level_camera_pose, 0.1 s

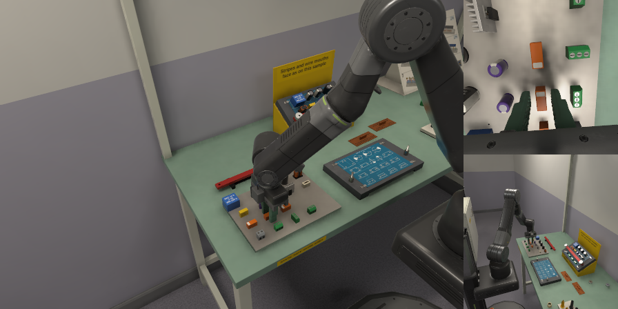R 52 678 592, 0 100 0, 47 0 -88, 27. Base. Camera 693, -5 61 79, 100 8 0
R513669398500600500547500412027 B500500500

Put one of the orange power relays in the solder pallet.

R513669398500600500547500412000
